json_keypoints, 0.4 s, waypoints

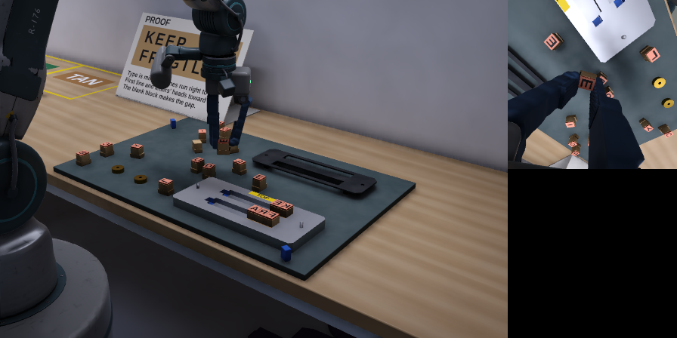R 521 39 98, -1 1 -100, -61 79 2, 20. Base. Camera -260 -699 523, 70 58 -41, 64 -77 1
{"arm": {"points": [521.5, 36.9, 217.7, 532.9, 22.9, 97.4, 508.7, 54.4, 98.0]}, "base": [0.0, 0.0, 0.000]}

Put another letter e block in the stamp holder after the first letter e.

{"arm": {"points": [477.7, -71.0, 217.8, 486.4, -73.8, 97.7, 466.8, -67.8, 97.9]}}
